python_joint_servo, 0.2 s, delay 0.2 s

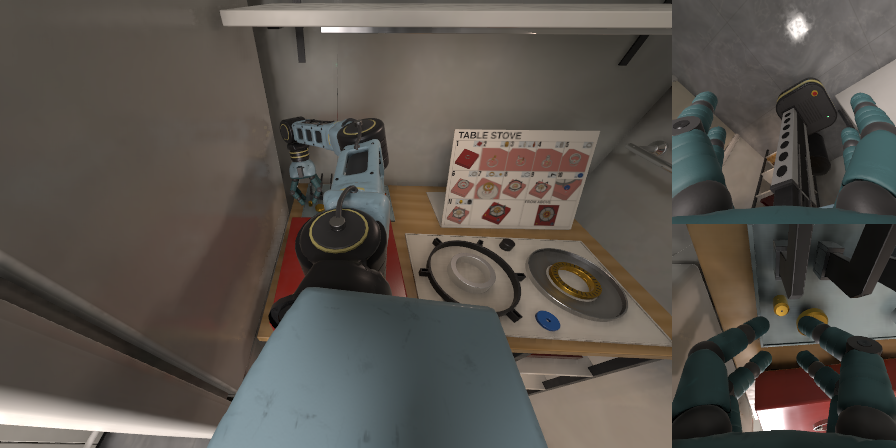R joints 82 98 -99 59 104 -93 131, 227 -675 904, -16 24 -96, -98 -14 13, 24, tips 19 -20 131, 19 20 131, -19 20 131, -19 -20 131. L joints 76 142 -46 133 -61 109 -34, 155 458 1133, -4 7 -100, 83 -55 -8, 112, tips 19 66 131, 19 -66 131, -19 -66 131, -19 66 131. Torso joints 694. Base. Head -83 45. Camera 60 -81 1396, 9 -70 -71, -99 -12 0
right.servo_j([1.439, 1.719, -1.722, 1.021, 1.813, -1.623, 2.288])
right.gripper.move(0.024)
right.move_thumb(0.019, -0.020, 0.131)
right.move_index(0.019, 0.020, 0.131)
right.move_middle(-0.019, 0.020, 0.131)
right.move_ring(-0.019, -0.020, 0.131)
left.servo_j([1.331, 2.472, -0.804, 2.317, -1.066, 1.910, -0.601])
left.gripper.move(0.112)
left.move_thumb(0.019, 0.066, 0.131)
left.move_index(0.019, -0.066, 0.131)
left.move_middle(-0.019, -0.066, 0.131)
left.move_ring(-0.019, 0.066, 0.131)
torso.move(0.694)
base.move(0.000, 0.000, 0.000)
head.move(-1.448, 0.791)

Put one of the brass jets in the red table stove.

right.servo_j([1.404, 1.697, -1.786, 1.001, 1.872, -1.545, 2.268])
